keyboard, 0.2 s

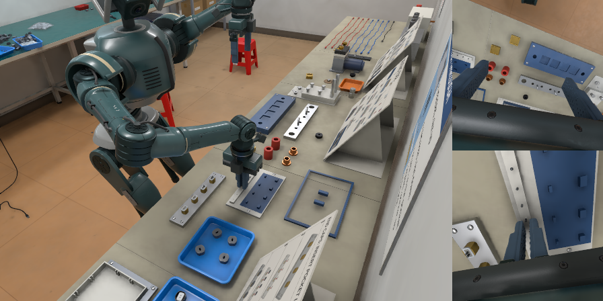R 28 694 745, 0 100 0, 86 0 -52, 8. L 40 403 1092, 0 100 0, 39 0 92, 110. Base. Camera 725, -2 60 80, 100 3 0

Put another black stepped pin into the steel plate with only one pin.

R> d1 f2
